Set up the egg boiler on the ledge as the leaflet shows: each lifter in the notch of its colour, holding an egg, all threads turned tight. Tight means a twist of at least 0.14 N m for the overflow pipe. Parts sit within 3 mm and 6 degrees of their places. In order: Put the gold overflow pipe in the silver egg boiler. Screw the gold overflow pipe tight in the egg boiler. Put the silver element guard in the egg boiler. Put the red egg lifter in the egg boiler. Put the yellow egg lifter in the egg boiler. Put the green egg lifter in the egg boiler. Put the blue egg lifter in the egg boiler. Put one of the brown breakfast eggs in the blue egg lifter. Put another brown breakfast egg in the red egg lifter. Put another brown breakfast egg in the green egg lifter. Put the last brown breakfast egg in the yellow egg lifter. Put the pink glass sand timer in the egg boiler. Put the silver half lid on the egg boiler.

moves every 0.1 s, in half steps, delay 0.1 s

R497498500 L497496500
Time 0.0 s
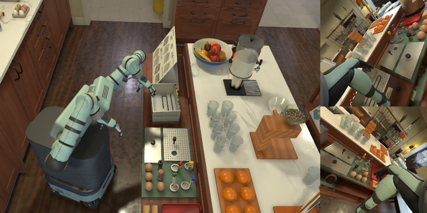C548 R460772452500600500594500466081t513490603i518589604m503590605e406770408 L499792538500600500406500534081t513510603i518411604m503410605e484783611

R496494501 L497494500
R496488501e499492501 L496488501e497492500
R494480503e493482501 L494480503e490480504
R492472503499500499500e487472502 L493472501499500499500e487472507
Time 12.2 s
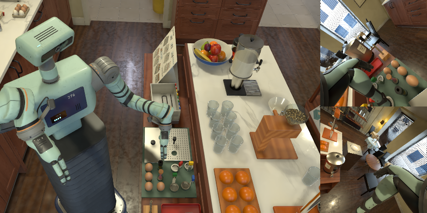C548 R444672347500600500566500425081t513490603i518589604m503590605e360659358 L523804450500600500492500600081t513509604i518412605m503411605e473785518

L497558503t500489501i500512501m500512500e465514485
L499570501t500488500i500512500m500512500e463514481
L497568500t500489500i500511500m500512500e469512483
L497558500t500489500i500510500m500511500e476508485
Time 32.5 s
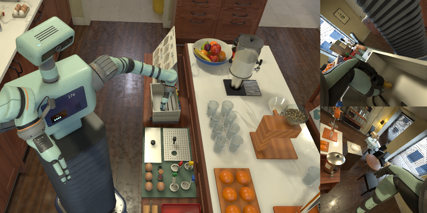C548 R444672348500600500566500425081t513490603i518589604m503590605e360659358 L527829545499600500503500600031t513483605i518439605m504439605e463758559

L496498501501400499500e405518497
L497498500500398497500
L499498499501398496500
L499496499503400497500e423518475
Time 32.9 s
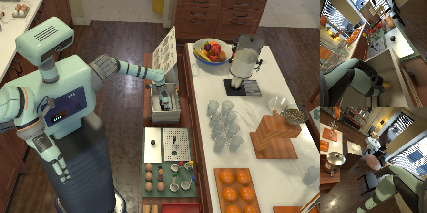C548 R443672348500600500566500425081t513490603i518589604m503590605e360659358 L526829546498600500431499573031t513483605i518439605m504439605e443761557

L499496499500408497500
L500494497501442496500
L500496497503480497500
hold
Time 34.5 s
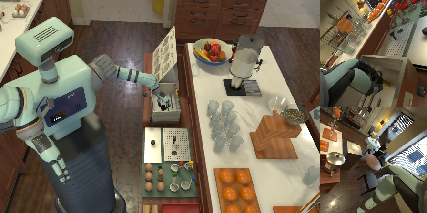C548 R443672348500600500566500425081t513490603i518589604m503590605e360659358 L526829545500600501417500556020t512477604i518444605m503445605e440761557

L501498499499602501500t502482494i499513496m500507497
L500496497499604501500t502480493i499514495
L501496496500604500500m501507497
L501496496500602500500
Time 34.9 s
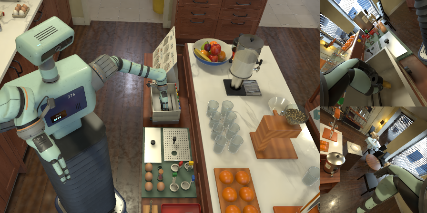C548 R444672348500600500566500425081t513490603i518589604m503590605e360659358 L526830545501600500481500598020t513478604i518445605m503446605e459757560

L500496497501602501500t502479493i499513496
L499496496501602501500
L499496496501602501500
L499496496501604501500
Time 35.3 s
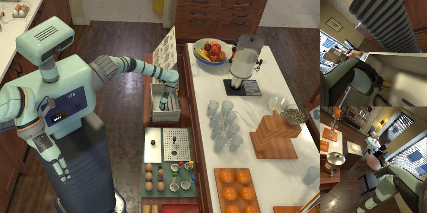C548 R444672348500600500566500425081t513490603i518589604m503590605e360659358 L526830545501600500555500583020t513478604i518445605m504446605e477755556

L497496497501604501500
L497496497501602501500
L497496497501602501500e522508483
L497496497500604500500
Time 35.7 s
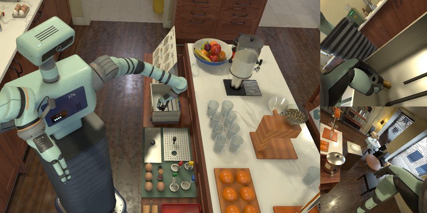C548 R444672348500600500566500425081t513490603i518589604m503590605e360659358 L526830545500600500598500520020t514478604i518445605m504446605e485755552

L497496497500604500500
L496496499501602499500
L496496499501602499500e473516502
L497496497501604501500t499479493m500506498
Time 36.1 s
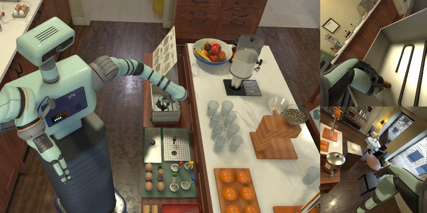C548 R444672348500600500566500425081t513490603i518589604m503590605e360659358 L526830545500600499584500445020t514478604i518445605m504446605e482757552

L497496500500596500500
L496496499501558499500
L496496499501520499500
hold
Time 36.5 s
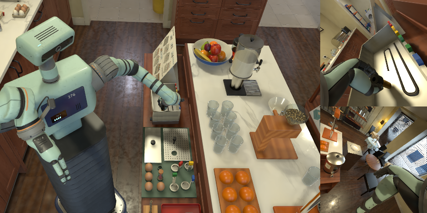C548 R444672348500600500566500425081t513490603i518589604m503590605e360659358 L526830545500600500550500414020t513478604i518445605m504446605e477759554

hold
Lt500484495i499510497m500505498
Lt500495499i500503499m500502499
Lt500501500i500499500m500499500
Lt500501500i500499500
Lt500501500i500498500m500498500
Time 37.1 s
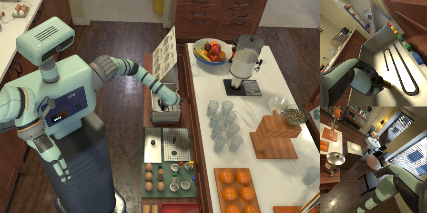C548 R444672347500600500566500425081t513490603i518589604m503590605e360659358 L526830545500600500550500414023t514480605i519444605m504445605e476759554

Lt500502500i500498500m500497500
L499496499t500503500i500496500m500496500
Lt500504500
Lt499502500m500497500
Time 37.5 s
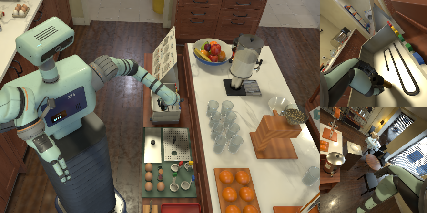C548 R444672347500600500566500425081t513490603i518589604m503590605e360659358 L526829545500600500551500414030t514483605i519440605m504441605e476759554

Lt499500500i499499500
L499496499500494500500
L499498499500458500500
L499498499500418500500
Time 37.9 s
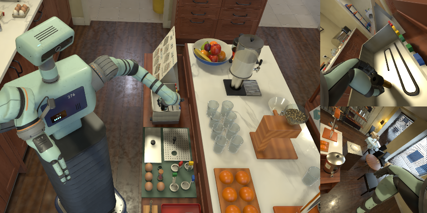C548 R443672348500600500566500425081t513490603i518589604m503590605e360659358 L526830545500600500562500422031t513483605i518439605m504439605e478759553

L500496500500402500500e535494487
L501496499500398500500
L499496499500398500500
L499494501500400500500
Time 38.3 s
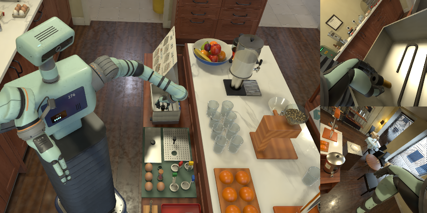C548 R444672347500600500566500425081t513490603i518589604m503590605e360659358 L526830545500600500599500487031t513483605i518439605m504439605e485757551

L497496500500400500500
L499496499500398500500e483502509
L497496500500398500500
L497496500499400499500
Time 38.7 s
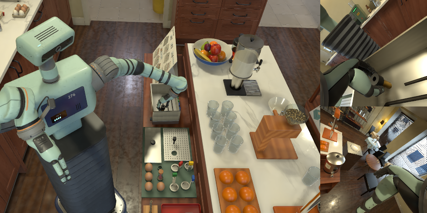C548 R444672347500600500566500425081t513490603i518589604m503590605e360659358 L526830545499600500579500561031t513483605i518439605m504439605e482756553

L499496501500400497500
L499498501501400499500
L497498500500400500500
L497498500499398499500
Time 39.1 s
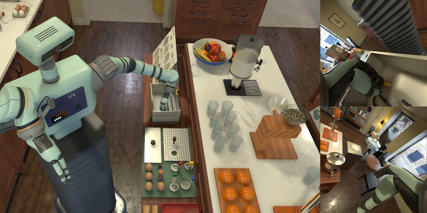C548 R444672348500600500566500425081t513490603i518589604m503590605e360659358 L527829545499600501523500597031t513483605i518439605m504439605e472757557

L497498500500398497500
L497498500500400497500e402516497
L496496501501400499500
L497496500501398499500e414512485
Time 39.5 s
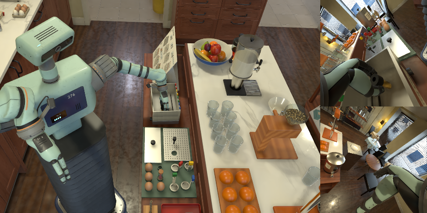C548 R443672348500600500566500425081t513490603i518589604m503590605e360659358 L527830546498600500439499579031t513483605i518439605m504439605e448759559

L497498497503400497500
L497496497501408496500e433530462
L500494497501442496500
hold
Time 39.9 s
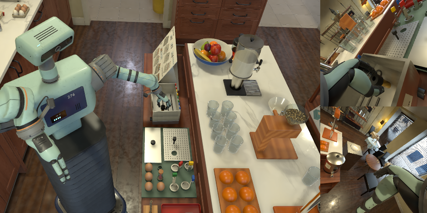C548 R443672348500600500566500425081t513490603i518589604m503590605e360659358 L526829546499600499404500527031t513483605i518439605m504439605e435764553

L500498497501498499500
Lt500496500i500503500m500502500
Lt500494500i500505500m500505500
Li500505500
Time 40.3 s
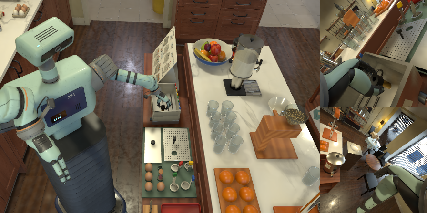C548 R444672348500600500566500425081t513490603i518589604m503590605e360659358 L526829545500600499403500526027t513480605i518441605m504441605e435765552

Lt500499500i500506500m500505500
Li500501500m500505500
Lm500505500
Lt500493499i500505499m500500499
Lt501486496i500510497m500502498
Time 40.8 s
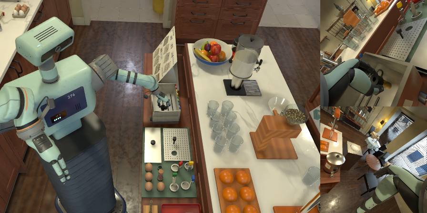C548 R444672348500600500566500425081t513490603i518589604m503590605e360659358 L527829545500600500404500526023t513480605i518443606m504446606e435765552

L499498499500508500500t501483495i500511497m500503498
L499498499500544500500
L499498499501582501500i499511497m500504499e554460545
L500498500500598500500t502484496i499512497m500505499
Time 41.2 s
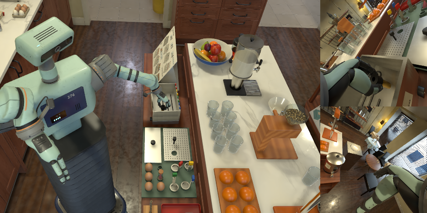C548 R443672348500600500566500425081t513490603i518589604m503590605e360659358 L526830545499600501417499556020t513477604i518445606m503445605e441760558

L501496499500602500500t502483495i499513496m500506498
L501496499500604500500t502481494i499515495m501507497
L500498497499604501500t501480494
L500496497499604501500m501506498
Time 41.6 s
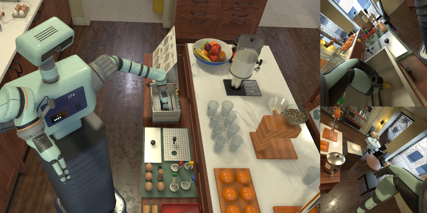C548 R443672348500600500566500425081t513490603i518589604m503590605e360659358 L526830545500600500480500598020t513478604i518446605m504446604e459757560

L500496497501602501500
L500496497501602501500
L500496497501604501500
L500496497501604501500
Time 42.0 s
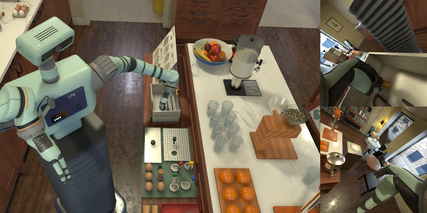C548 R444672348500600500566500425081t513490603i518589604m503590605e360659358 L526830545500600500555500583020t513478604i518446605m504446605e477755556

L499496496501604501500
L499496496500602500500
L497496497500602500500
L497496497501604501500e510510487
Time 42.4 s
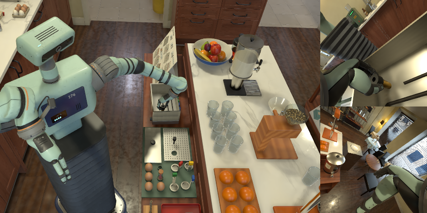C548 R444672348500600500566500425081t513490603i518589604m503590605e360659358 L526830545500600499598500520020t514478605i518446605m504446605e485754553

L497496497501604501500
L497496497500604500500
L497496497501602499500
L497498497501602499500
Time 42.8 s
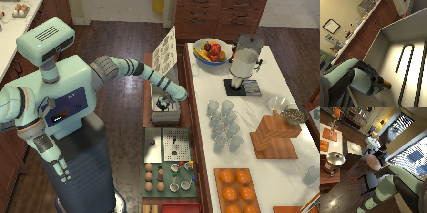C548 R444672348500600500566500425081t513490603i518589604m503590605e360659358 L526830545500600500584500445020t514478605i518446605m504446605e483757553

L497496497500596500500e455516509
L497496497500560500500
hold
L497496497500504500500
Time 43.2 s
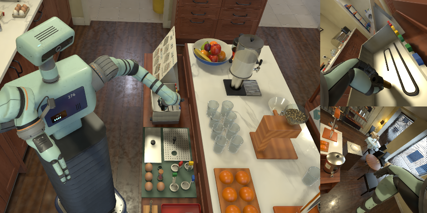C548 R444672348500600500566500425081t513490603i518589604m503590605e360659358 L526830545500600500551500414020t514478605i519445605m504446605e477759554

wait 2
Lt499484496i499510497m500504499
Lt500495499i499504499m500501500
Lt500501500i500499500m500499500
Lt500501500i500499500m500499500
Lt500502500i500499500m500498500
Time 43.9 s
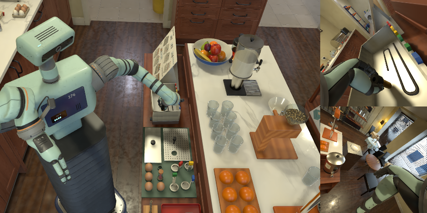C548 R444672348500600500566500425081t513490603i518589604m503590605e360659358 L526830545499600500550500413024t515480605i519443606m504444605e477759554

Lt500502500i500498500m500498500
Lt499504500i500495500m500495500
Lt499503500
Lt499501500i499497500
Lt499500500
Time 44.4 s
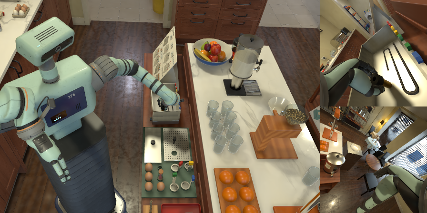C548 R444672347500600500566500425081t513490603i518589604m503590605e360659358 L526830545499600500550500413032t514483605i519438606m504440605e477759554

L497498500501492499500i499501500
L497498500501456499500
L500496500500418500500
L501496499500402500500
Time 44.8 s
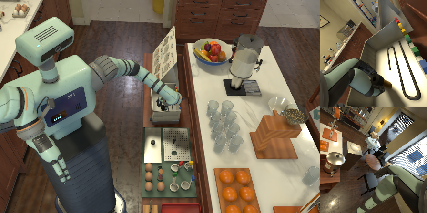C548 R443672347500600500566500425081t513490603i518589604m503590605e360659358 L526830545500600500575500434031t513483605i518439606m504439605e481758552

L501496499500398500500
L500494500500398500500
L499494499500400500500e506496500
L497496500499400499500
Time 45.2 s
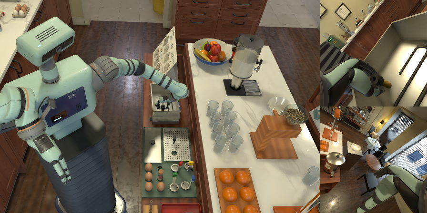C548 R444672347500600500566500425081t513490603i518589604m503590605e360659358 L526830545500600501600500507031t513483605i518439606m504439605e485756552

L497496500499400499500
L499496501500400500500
L499498501500398500500
L497498500500398500500
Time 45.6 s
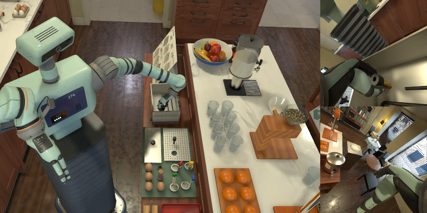C548 R444672348500600500566500425081t513490603i518589604m503590605e360659358 L526830545500600500573500568031t513483605i518439606m504439605e482756554

L497496500500400497500
L497496500500400497500
L499498501500398497500
L497498500500400497500
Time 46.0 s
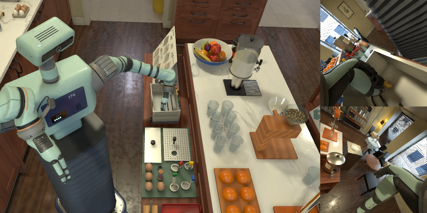C548 R444672348500600500566500425081t513490603i518589604m503590605e360659358 L527830545499600500493500600031t513483605i518439606m504439605e463757559

L497496500501400499500e407514498
L497498500501398499500
L497498500500398497500
L497496500500400497500e423514481
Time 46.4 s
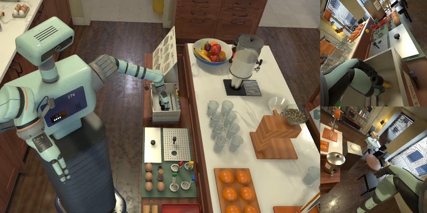C548 R443672348500600500566500425081t513490603i518589604m503590605e360659358 L526830546498600500425499566031t513483605i518439606m504439605e444759559

L499496499501408496500
L500494497501442496500
hold
L500498497
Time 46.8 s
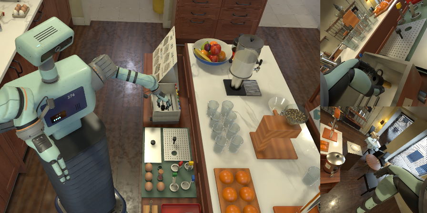C548 R443672347500600500566500425081t513490603i518589604m503590605e360659358 L526829546500600499403500526031t513483605i518439606m504439605e436763554

Lt499496500i500505500m500503500
Lt499494500i500507500m500505500
Lt500494500i500507500m500505500
Lt500499500i500503500m500505500
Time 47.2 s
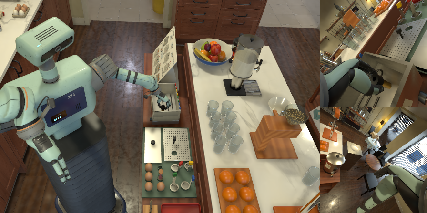C548 R444672348500600500566500425081t513490603i518589604m503590605e360659358 L526830545500600499404500527024t513480605i518443606m504443605e435763554

Li500502499m500505500
Lm500505500
Lt501489498i500510498m500502499
Lt502479494i499515496m500504498
L497498500500506500500t502476492i499517495m500505497
